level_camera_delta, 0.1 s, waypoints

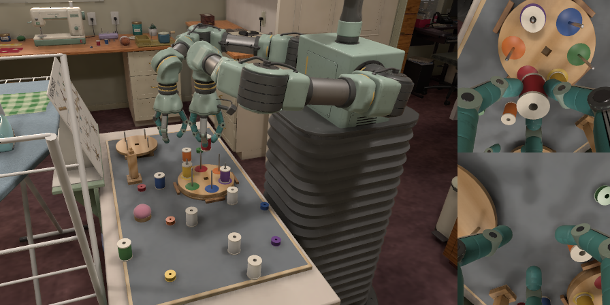R -189 548 1127, -2 100 -1, 80 1 -60, 50, tips 0 -33 146, 29 16 146, -29 17 146. L -57 488 977, 0 100 0, -8 0 -100, 25, tips 0 20 146, 18 -11 146, -18 -10 146. Base. Camera 638, 1 48 88, 100 -2 0

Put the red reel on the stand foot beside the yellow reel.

R488513527499500503499t500500500i499499500m501500500 L486503524501501501486t500491496i488508494m511507494 B500501500
